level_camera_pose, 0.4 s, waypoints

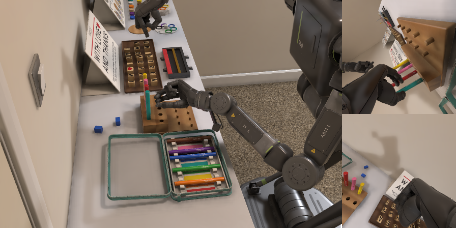R -91 599 1265, 0 100 0, -99 0 -13, 0, tips 21 44 80, 18 47 124, 6 44 75, -10 40 67, -22 39 60. L -45 733 1032, -98 14 -13, 13 0 -99, 19, tips 15 -30 125, 24 -64 126, 7 -64 125, -10 -40 66, -21 -39 59. Base. Camera 851, -1 61 80, 100 1 0
R477650566500600500401500487000t500500500i500500500m500500500r500500500l500500500 L489683508402514487513500401019t500500500i500500500m500500500r500500500l500500500 B500500500

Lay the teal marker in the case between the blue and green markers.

R477650566499600500401499487000t501501500i500501500r500500501l500500501 L481684507402514487513500401007t500493500i500507500m500505500l500500499
